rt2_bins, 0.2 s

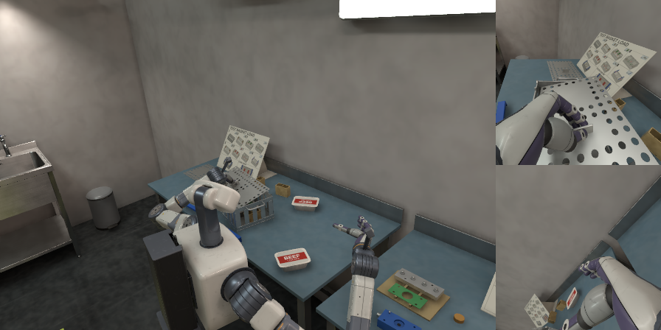R 534 -133 262, 3 100 6, 99 -3 -13, 96, tips 15 -12 123, 21 106 124, 4 106 125, -13 107 122, -28 104 102. L 419 605 162, 71 6 -70, 8 -100 0, 0, tips 16 -39 124, 24 -52 126, 7 -53 125, -10 -43 56, -22 -42 51. Base. Camera -254 -949 1013, 40 82 -41, 88 -48 -9

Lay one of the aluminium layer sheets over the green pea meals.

0 128 128 128 128 128 128 0 128 128 128 128 128 128 128 128 128 128 128 128 128 128 128 125 126 123 132 138 128 255 128 128 128 128 128 128 128 128 128 128 128 128 128 128 128 128 128 128
